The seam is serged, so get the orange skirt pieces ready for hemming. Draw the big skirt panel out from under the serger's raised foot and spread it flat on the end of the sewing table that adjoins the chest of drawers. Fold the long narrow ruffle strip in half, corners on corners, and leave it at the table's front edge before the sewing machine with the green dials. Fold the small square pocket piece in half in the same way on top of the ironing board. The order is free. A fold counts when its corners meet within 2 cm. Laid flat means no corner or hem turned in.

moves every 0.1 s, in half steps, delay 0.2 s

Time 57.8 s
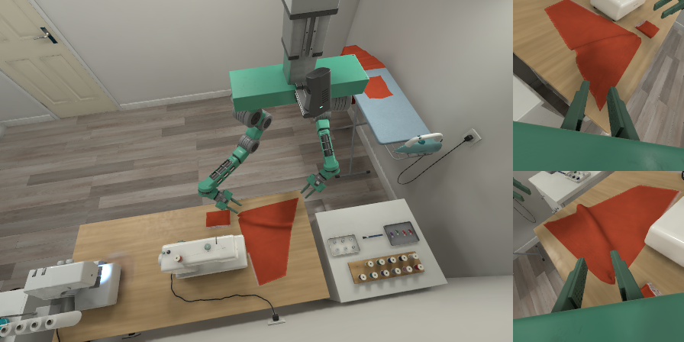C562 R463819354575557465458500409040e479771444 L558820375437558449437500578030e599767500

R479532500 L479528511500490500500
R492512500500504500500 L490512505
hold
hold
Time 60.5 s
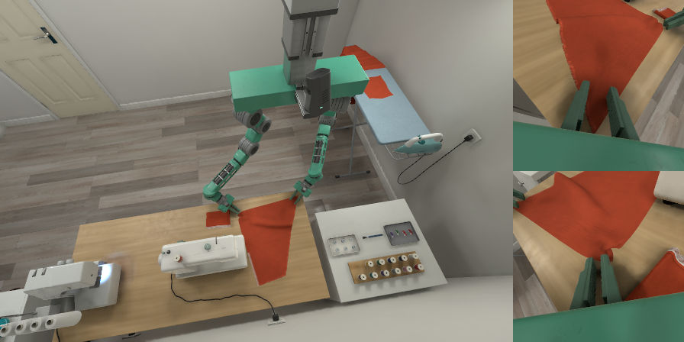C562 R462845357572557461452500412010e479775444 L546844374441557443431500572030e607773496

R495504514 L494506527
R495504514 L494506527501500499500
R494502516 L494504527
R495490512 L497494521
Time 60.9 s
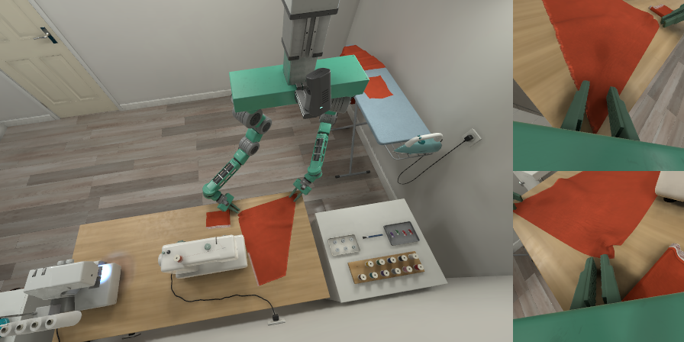C562 R461845359572557461452500412010e479775445 L545844378441557443431500572030e609772498

R498476509 L499480513
R499458501e513498512 L499462501
R500446497 L500448497
R501438499500498500500 L506438500500504500500
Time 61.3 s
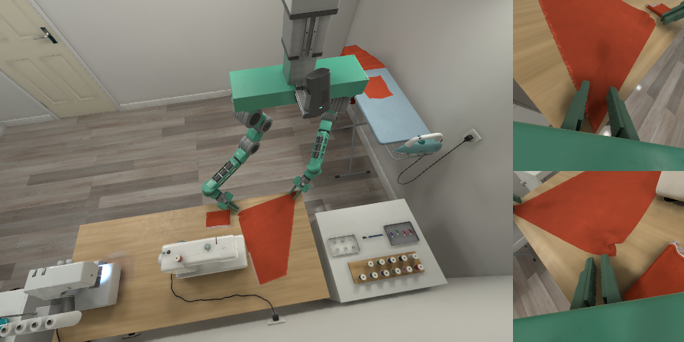C562 R460841361572557461452500412010e481774446 L545841381441558444431500572030e610770501

R501430501500494500500 L516430503500508500500
R500426500500492500500 L524426503500512500500
R500424500500490500500 L527426503500514500500
R500430500500490500500 L526430502500514500500
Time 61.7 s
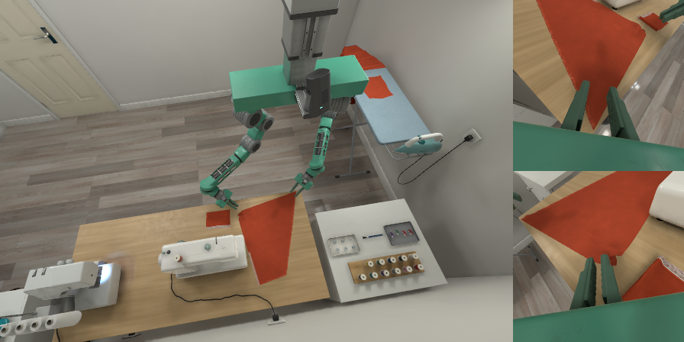C562 R460830361573558463454500411010e482773447 L547830382439558446433500575030e609767503

R500440500500490500500 L524440503500512500500
R500464500 L516464503500508500500
hold
L500498500
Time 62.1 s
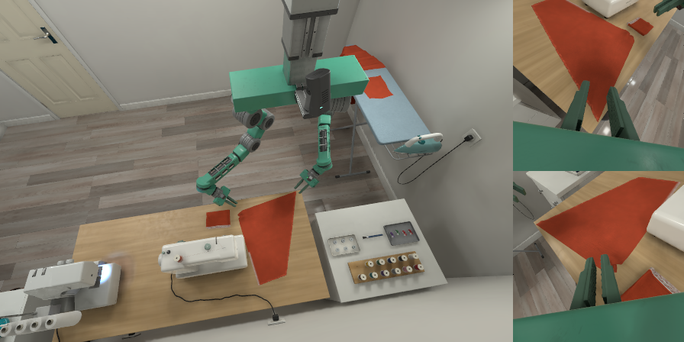C562 R460816361574558467460500408010e481768447 L552816382435558451440500580030e602764506

hold
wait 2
B500499500
B500492500
B500478500
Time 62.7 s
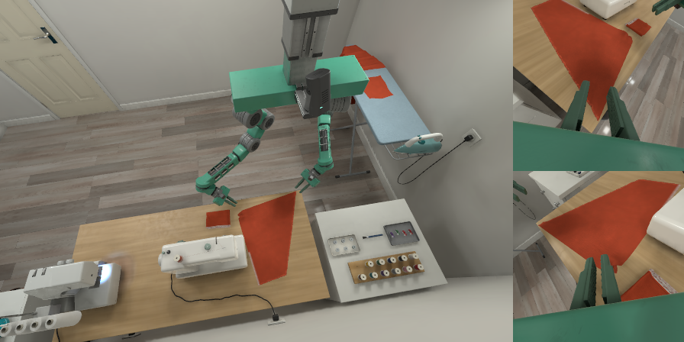C562 R460816361575558467460500408010e481768446 L552816382434558451441500580030e602764506

R496498499 B500463500
B499449500
B499442500
B500439500
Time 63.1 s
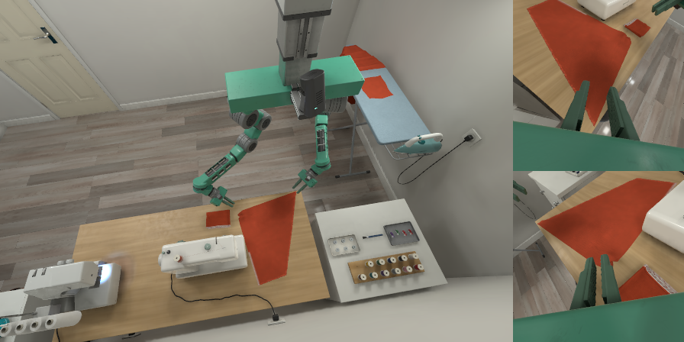C562 R454817360575558467460500408010e473768445 L545816381434558452441500580030e594764505

B500441500
B500446500
B500457500
B500472500
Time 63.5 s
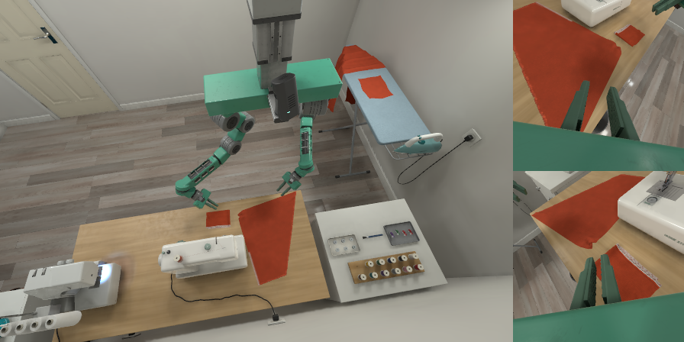C562 R425816355575558467460500408010e443768441 L517816377434558451441500580030e565764501

B500487500
hold
hold
hold
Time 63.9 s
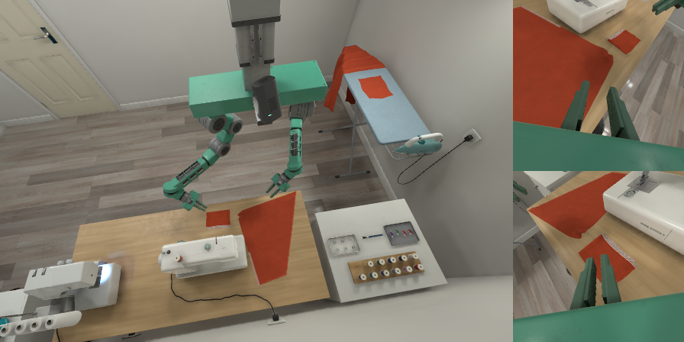C562 R414816354575558467460500408010e436768440 L506816375434558451441500580030e557764499

hold
hold
hold
L462514479500500500516
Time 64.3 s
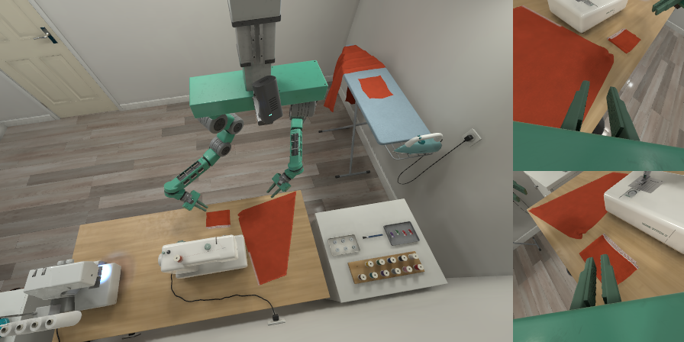C562 R416816354575558467460500408010e436768440 L507816376434558451441500580030e557764499

L426528457
L398536440
L401536440
L401538446
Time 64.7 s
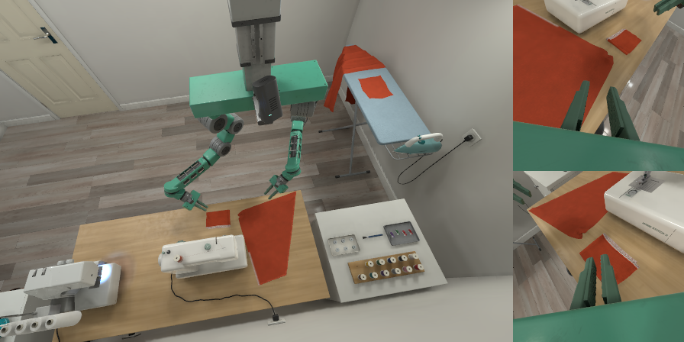C562 R416816354575558467460500408010e436768440 L498820371434558452441500581030e562769490

L407536448
L415532451
L426528457
L439524464
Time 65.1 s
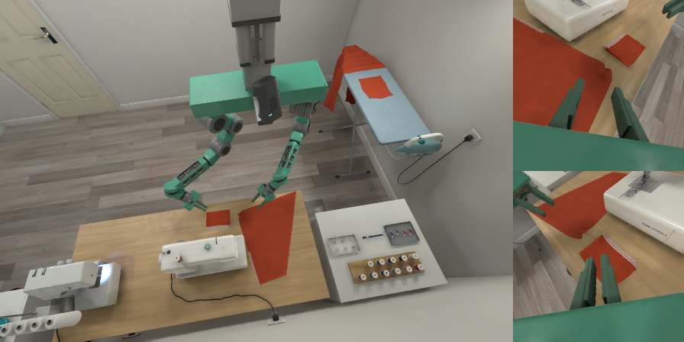C562 R416816354575558467460500408010e436768440 L480826360434558452441500581046e561775473

L450520471
L472512483
L488506495
hold
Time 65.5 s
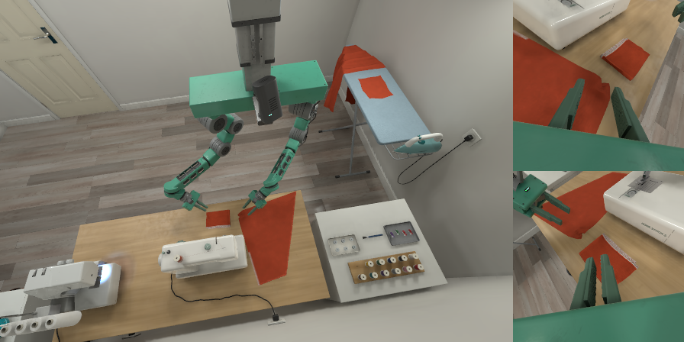C562 R415816354575558467460500408010e436768440 L468831353434558451441500581046e557777464

hold
hold
hold
hold
hold
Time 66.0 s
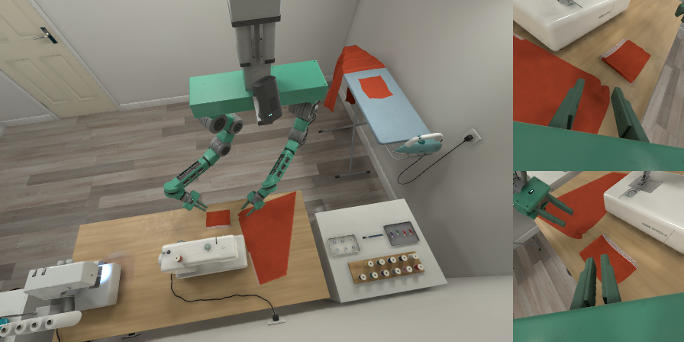C562 R416816354575558467460500408010e436768440 L467831353434558451441500580046e557777464

L501498499
hold
L501500499
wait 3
L485520489
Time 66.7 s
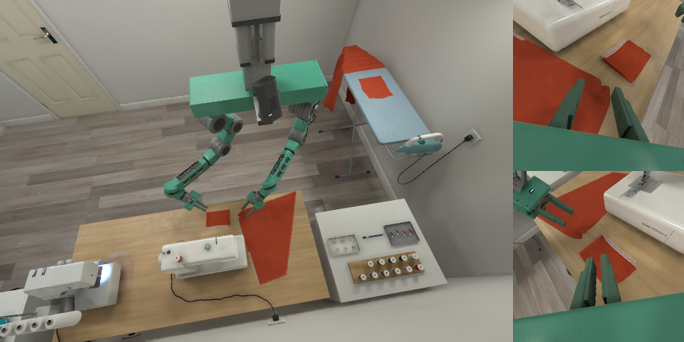C562 R416816354575558467460500408010e436768440 L468831353434558451441500580046e556777464

L473542479499500501500
L470554476
L481550483
L491540492500498500500
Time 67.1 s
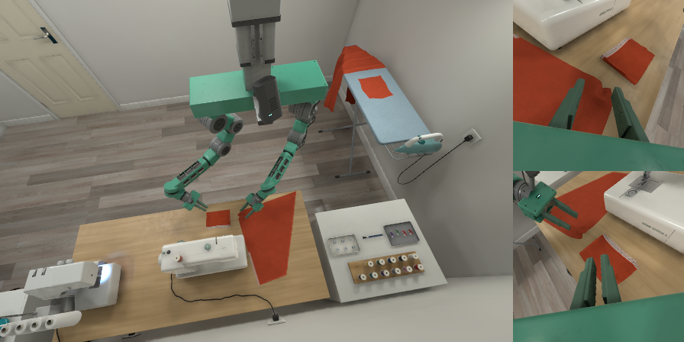C562 R416816354575558467460500408010e436768440 L464836350434557451441500581046e555778461

L499534499
L499518501
L500508500
hold
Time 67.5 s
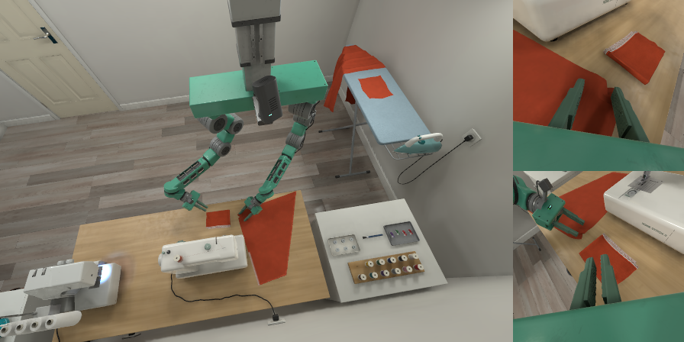C562 R416816354575558467460500408010e436768440 L462843348434557450440500580046e552780457

hold
L499508507503502500534
L496510510
L492510515
L491508519
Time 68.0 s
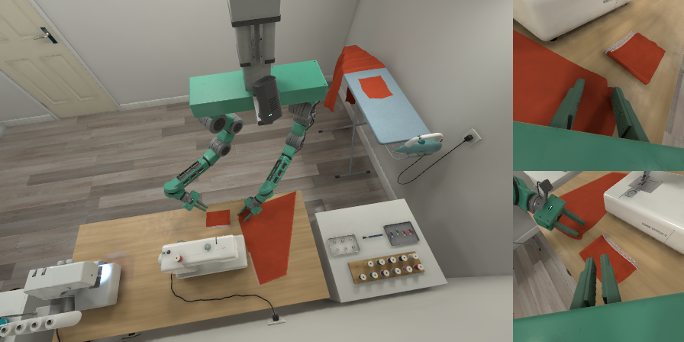C562 R416816354575558467460500408010e436768440 L462843348434557451440500580046e552780457

L490508520
L491508519
L494510513
hold
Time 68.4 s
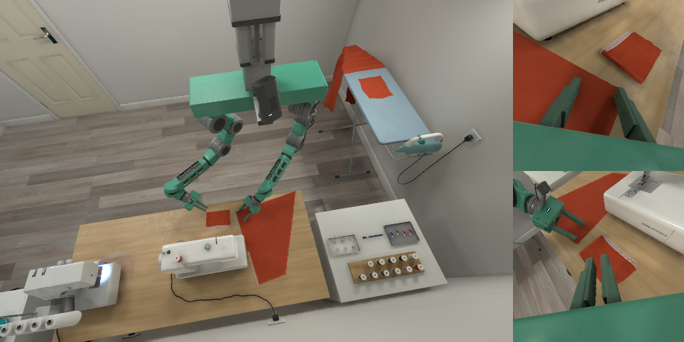C562 R416816354575558467460500408010e436768440 L460843351434556451440500580066e553780457

hold
L503514506
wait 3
L503500506506500497500
L503484506
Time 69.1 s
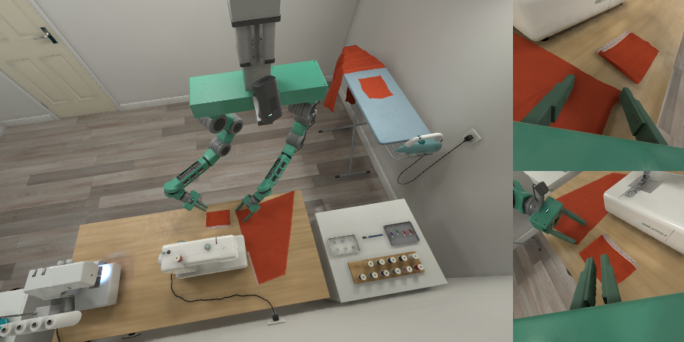C562 R415816354575558467460500408010e436768440 L460842351434556451440500580079e553780458

L510462504506502497500
L518442500503504497500
L534434498501506499500
L547434502500508500500
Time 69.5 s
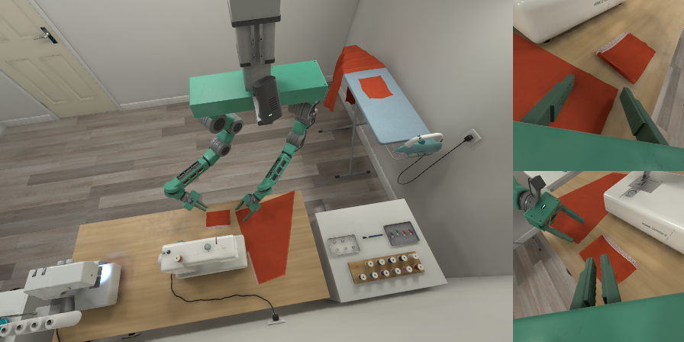C562 R416816354575558467460500408010e436768440 L461838352434558452441499581080e553779458

L552440502501508501500
L547446502500508500500
L528466499
L511486499
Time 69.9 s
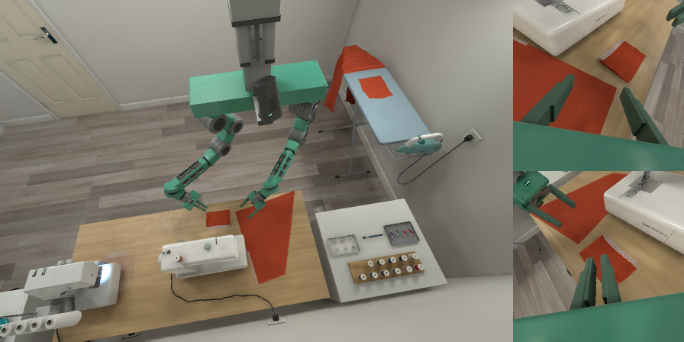C562 R416816354575558467460500408010e436768440 L471825353432559456446499584080e556776464

hold
hold
hold
R534470498500494500540 L534474493500506500480
R565438497500486500540 L567446488500510500500
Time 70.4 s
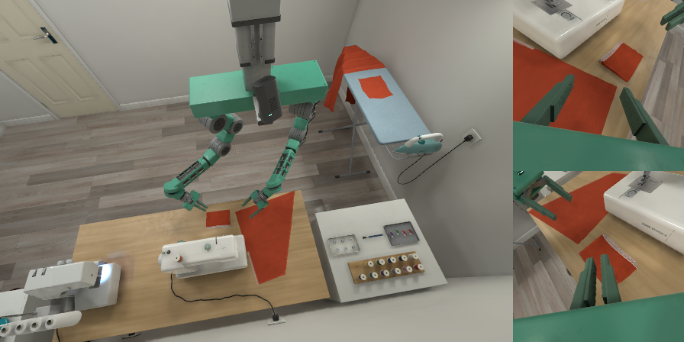C562 R416816354575558467460500408010e436768440 L472823353432559457446499584080e556776465

R589416494500482500540 L594426482499514501500
R590418495500482500540 L594428485500514500500
R586416497499482499540 L590428484499514501500
R586416494500480497540e503486511 L588426483500514500500
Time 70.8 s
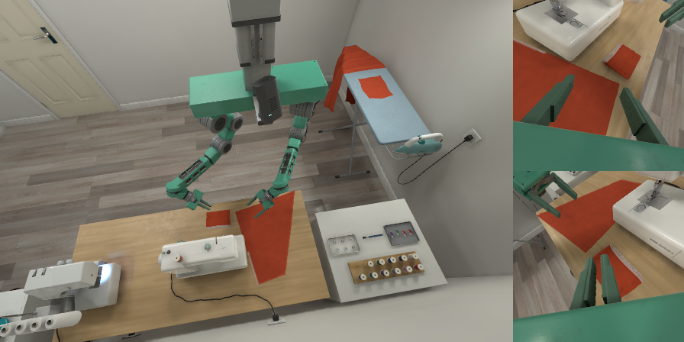C562 R426807354577558473466500406010e438765443 L483815351429558460451500587080e556774466

R587418490500480497536e496496502 L593430484500514500500
R584424484501480499500e490496491 L592430481500514500500e495494479
R581432476500480500500e485494478 L594432482500516500500
R579440469501480499500e481494464 L595432481501516501500e501492460
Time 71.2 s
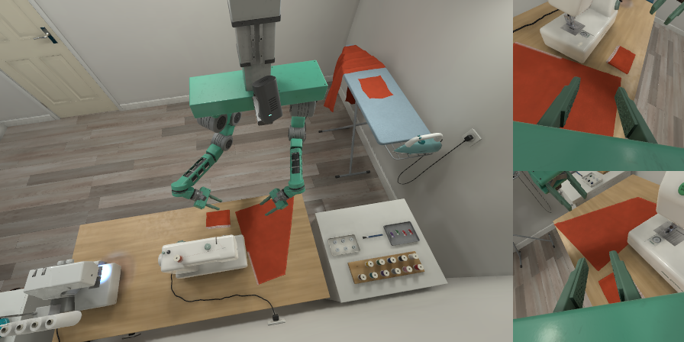C562 R444789352580558483480500402046e439762445 L502799348425558468460500592060e553772461

R576448458500480497500 L597432479501516501500
R571454451499478499500 L598436481500516500500
R569460444499478499500 L598434481500516500500
R568462440499478499500 L595436481501514499500
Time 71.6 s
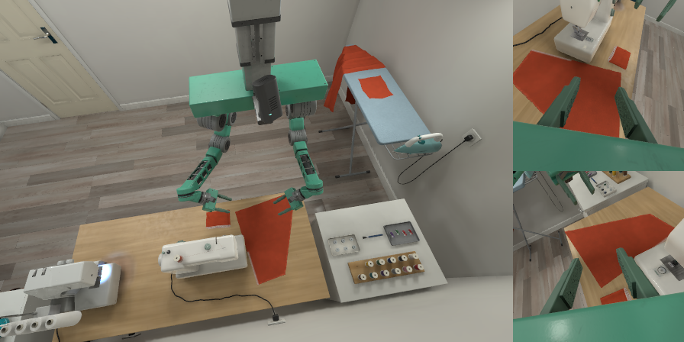C562 R459778346582558495493501400060e435760436 L521786345422557475469500595060e555769450

R562468443500480500500 L591440483501514499500
R557470446500482500500 L584446484500514500500
R550474454500484500500 L573454485500512500500
R542478462500486500500 L560462490500510500500
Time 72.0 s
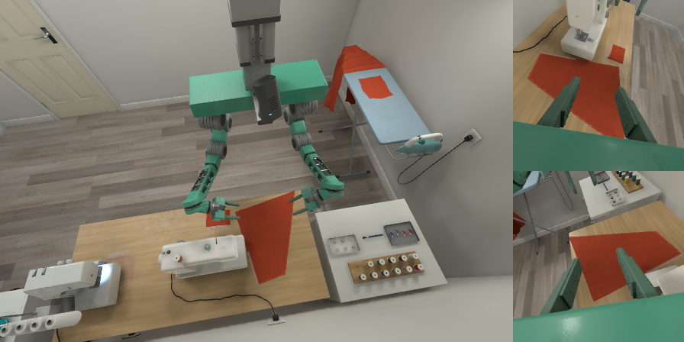C562 R472771335582558506508500400060e434756420 L539774341420557483479500598060e561761437

R526486477 L538476494
hold
hold
hold
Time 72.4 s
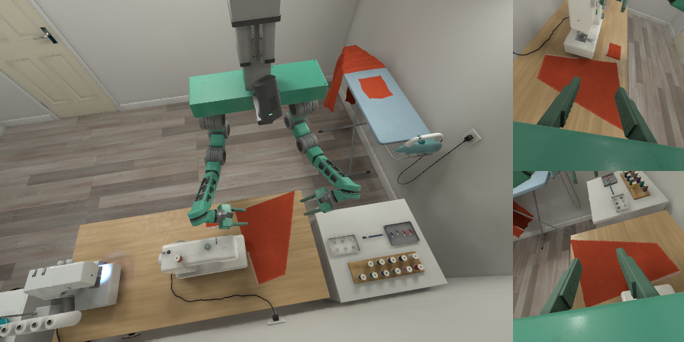C562 R479767328581557513516500401060e435753412 L549768339419557487484500599060e565756432

hold
Le500486500
L500500500
hold
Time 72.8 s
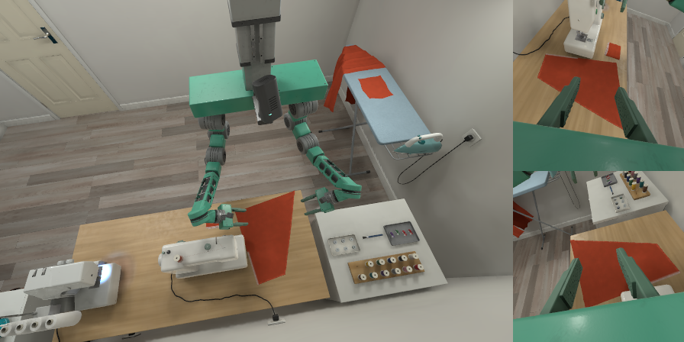C562 R479767329581557513515500401060e435753412 L549768339419557487484500599060e565756432

B500501500
B500504503
B500508509
B501514517
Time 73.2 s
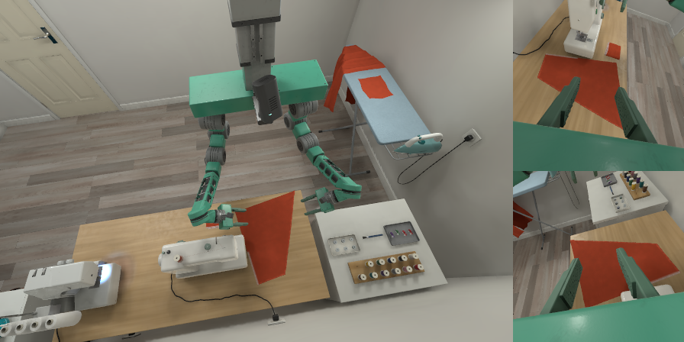C562 R479768329581558513515500401060e435753412 L549768339419557487484500599060e565755432

R503500500 B501521524
B501528531
B501534538
B501539545
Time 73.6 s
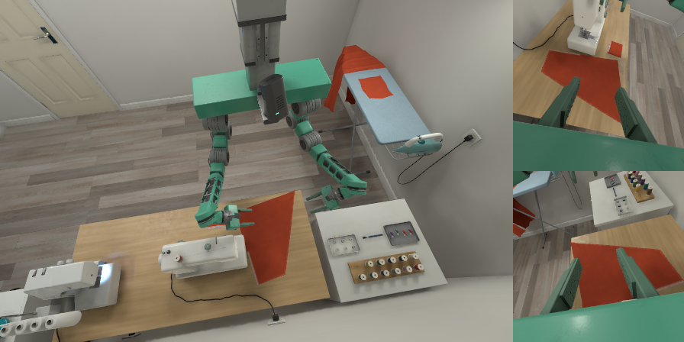C562 R489767328580558516519500402060e442753410 L559768342420557484480500598060e571755435

B501544550
B500550556
B500554561
B500558567
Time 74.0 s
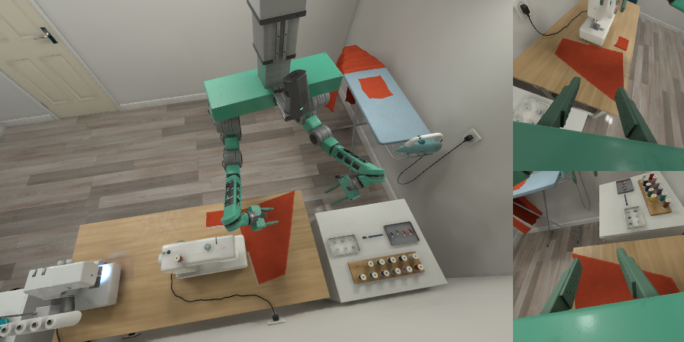C562 R525767332577558527533500406060e469753406 L592768355423557472466500594060e593755451

B500563572
B500566575
B499569579
B499571582
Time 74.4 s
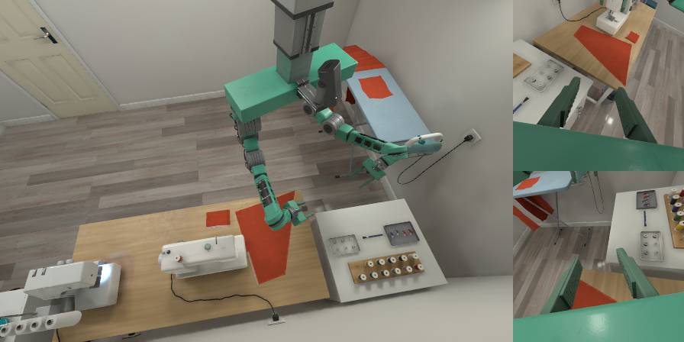C562 R571767344570558542551500414060e504753406 L632768380430557458448500586060e615755476

B499574584
B499577587
B498578588
B498578589
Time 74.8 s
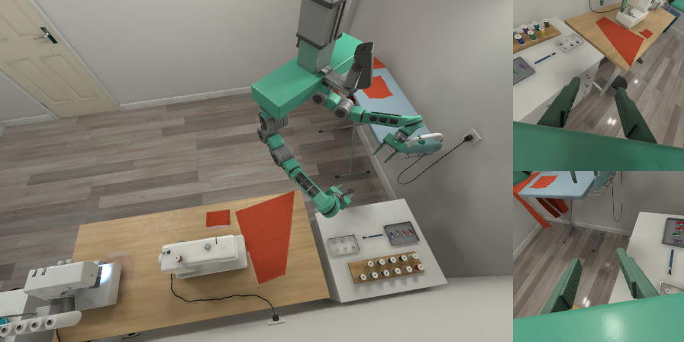C562 R623767371558558557570500428060e543753415 L674768420441557442430500571060e635755510

B498577588
B499577588
B499576587
B499575585
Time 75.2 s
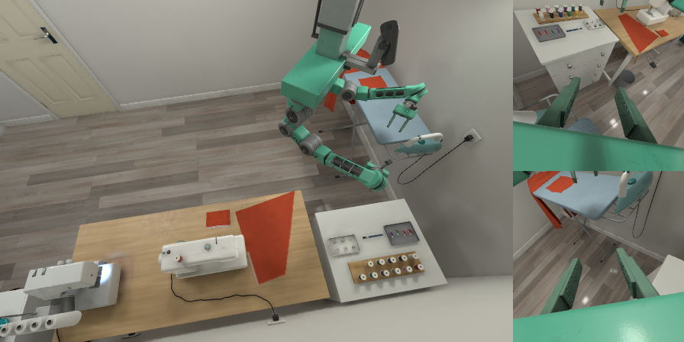C562 R670767413542558570586500448060e582753436 L707768474458557429414500551060e646755550

B499573583
B499570580
B499567576
B499564573
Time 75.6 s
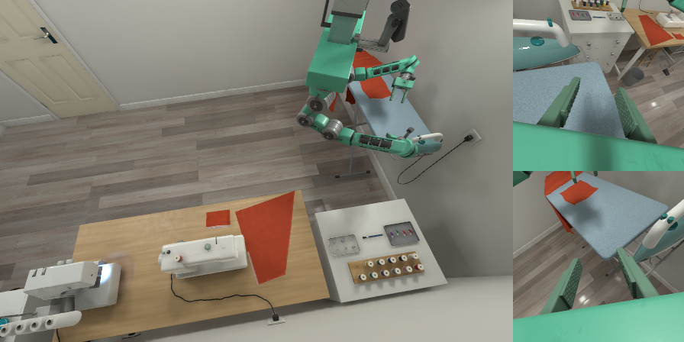C562 R704768463524557578596500471060e612753463 L725768531476557422404500529060e648755590

B500560568
B500555563
B501552559
B501547554
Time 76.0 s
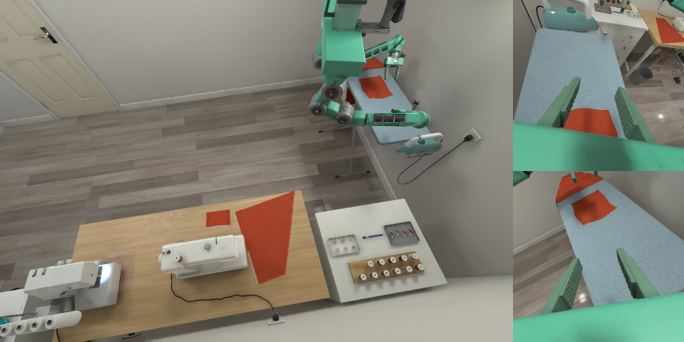C562 R720768505509557581599500489060e628753484 L729767576491557418401500511060e643755615

B501541547
B501535540
B501530534
B501524527
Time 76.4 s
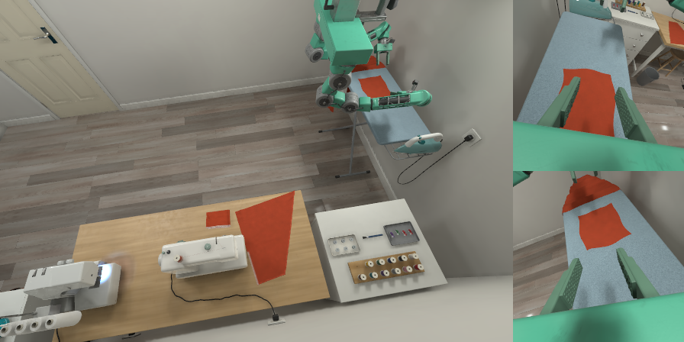C562 R729768547495557582600500506060e642753512 L725767617505557418400500494060e633755643

B501517520
B500511513
hold
hold
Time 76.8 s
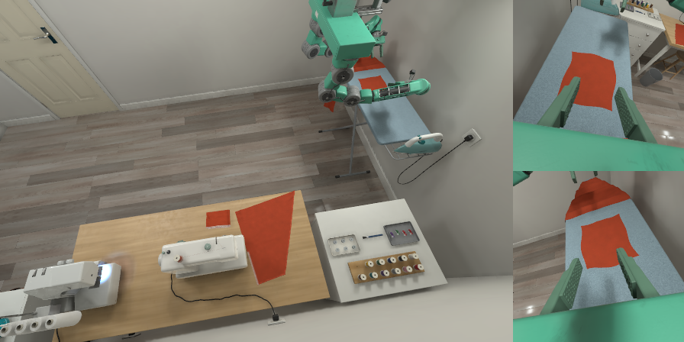C562 R730768564489558581599500513060e646753522 L721768635511557419401500487060e629755653

hold
hold
hold
R504536517500498500485 L505536488500500500485e493504493
